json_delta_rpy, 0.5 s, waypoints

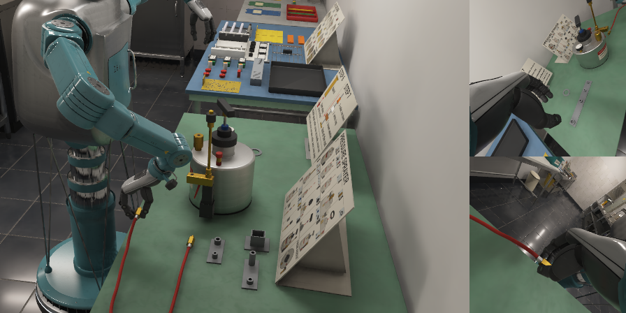R 282 -374 88, 1 0 -100, -100 -4 -1, 12, tips 15 32 124, 24 59 125, 6 59 124. L 336 337 384, 0 0 -100, -87 50 0, 39, tips 15 -20 124, 23 -74 126, 6 -74 125. Base. Camera 598 -1424 868, -5 88 -48, 99 10 6

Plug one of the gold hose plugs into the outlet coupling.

{"right": {"position": {"x": -0.1, "y": 0.1, "z": 38.3}, "rotation": {"roll": 0.0, "pitch": 0.1, "yaw": 0.0}, "grip": 0.00, "thumb": {"thumb_x": 2.9, "thumb_y": 25.8, "thumb_z": -10.1}, "index": {"index_x": -2.5, "index_y": -11.8, "index_z": -4.2}, "middle": {"middle_x": -0.5, "middle_y": -10.8, "middle_z": -4.8}}, "left": {"position": {"x": -0.2, "y": 0.0, "z": 3.0}, "thumb": {"thumb_x": -0.1, "thumb_y": -0.1, "thumb_z": 0.0}, "index": {"index_x": 0.0, "index_y": -0.1, "index_z": 0.0}, "middle": {"middle_x": 0.0, "middle_y": -0.1, "middle_z": 0.0}}, "base": {"forward": 0.1, "left": -0.1, "turn_left": 0.0}}
